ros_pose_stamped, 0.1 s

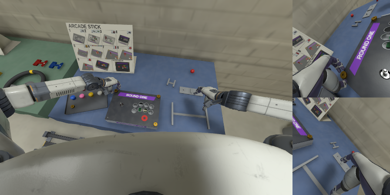R 380 -336 163, 0 1 -100, 99 14 0, 95, tips 15 -9 124, 23 101 126, 6 102 126, -10 40 66, -21 39 60. L 531 195 80, 0 0 -100, -75 67 0, 29, tips 15 -25 124, 24 -69 125, 6 -69 125, -10 -40 65, -22 -40 58. Base. Head -3 62. Camera 114 -3 728, 47 -2 -88, -5 -100 0
right_pose: {position: {x: 0.3801, y: -0.3358, z: 0.1629}, orientation: {x: -0.656, y: -0.755, z: -0.001, w: 0.003}}
right_gripper: {position: 0.0949}
right_thumb: {thumb_x: 0.0151, thumb_y: -0.0087, thumb_z: 0.1241}
right_index: {index_x: 0.0232, index_y: 0.1005, index_z: 0.1260}
right_middle: {middle_x: 0.0064, middle_y: 0.1020, middle_z: 0.1255}
right_ring: {ring_x: -0.0096, ring_y: 0.0401, ring_z: 0.0657}
right_little: {little_x: -0.0214, little_y: 0.0393, little_z: 0.0598}
left_pose: {position: {x: 0.5314, y: 0.1952, z: 0.0801}, orientation: {x: -0.409, y: 0.913, z: -0.002, w: 0.000}}
left_gripper: {position: 0.0291}
left_thumb: {thumb_x: 0.0145, thumb_y: -0.0250, thumb_z: 0.1240}
left_index: {index_x: 0.0240, index_y: -0.0689, index_z: 0.1252}
left_middle: {middle_x: 0.0061, middle_y: -0.0693, middle_z: 0.1249}
left_ring: {ring_x: -0.0098, ring_y: -0.0401, ring_z: 0.0652}
left_little: {little_x: -0.0218, little_y: -0.0397, little_z: 0.0581}
base: {forward: 0.0000, left: 0.0000, turn_left: 0.000}
head: {pan: -0.050, tilt: 1.080}

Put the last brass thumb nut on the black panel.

right_gripper: {position: 0.0948}
right_thumb: {thumb_x: 0.0152, thumb_y: -0.0082, thumb_z: 0.1245}
right_index: {index_x: 0.0233, index_y: 0.1023, index_z: 0.1261}
right_middle: {middle_x: 0.0064, middle_y: 0.1022, middle_z: 0.1255}
right_ring: {ring_x: -0.0097, ring_y: 0.0400, ring_z: 0.0656}
right_little: {little_x: -0.0211, little_y: 0.0393, little_z: 0.0595}
left_pose: {position: {x: 0.5309, y: 0.1967, z: 0.0962}, orientation: {x: -0.409, y: 0.913, z: -0.002, w: 0.000}}
left_gripper: {position: 0.0309}
left_thumb: {thumb_x: 0.0146, thumb_y: -0.0224, thumb_z: 0.1240}
left_index: {index_x: 0.0240, index_y: -0.0710, index_z: 0.1252}
left_middle: {middle_x: 0.0061, middle_y: -0.0713, middle_z: 0.1249}
left_ring: {ring_x: -0.0098, ring_y: -0.0399, ring_z: 0.0657}
left_little: {little_x: -0.0216, little_y: -0.0397, little_z: 0.0584}
base: {forward: 0.0000, left: -0.0001, turn_left: 0.000}
